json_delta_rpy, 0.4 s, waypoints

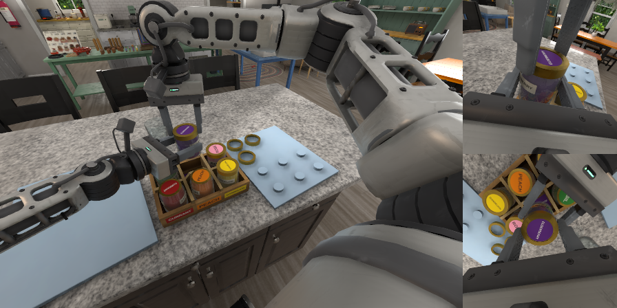R 474 -165 182, -1 0 -100, 46 89 -1, 59. L 475 -169 139, 23 -96 -14, -97 -23 0, 61. Base. Head -35 42. Camera 109 -48 425, 61 -43 -66, -58 -82 0

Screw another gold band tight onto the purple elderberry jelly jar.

{"right": {"position": {"x": 1.2, "y": -0.5, "z": 1.3}, "rotation": {"roll": 0.0, "pitch": -0.2, "yaw": -2.0}, "grip": 0.42}, "left": {"position": {"x": 1.0, "y": 0.2, "z": -0.2}, "rotation": {"roll": -0.1, "pitch": -0.1, "yaw": 2.0}, "grip": 0.70}, "base": {"forward": 0.0, "left": -0.1, "turn_left": 0.0}}
